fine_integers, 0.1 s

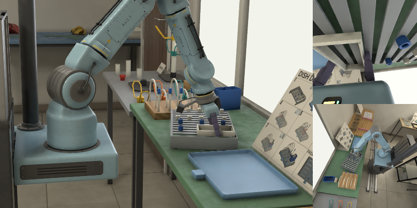R 539 111 31, 27 -4 -96, 12 99 -1, 72. Base. Camera -37 -1495 538, 22 94 -25, 97 -22 2
53902,11103,3123,1651,28583,-401,7200,0,0,0

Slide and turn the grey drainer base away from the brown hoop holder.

54154,11494,3224,112,28673,-4,5953,1,0,0
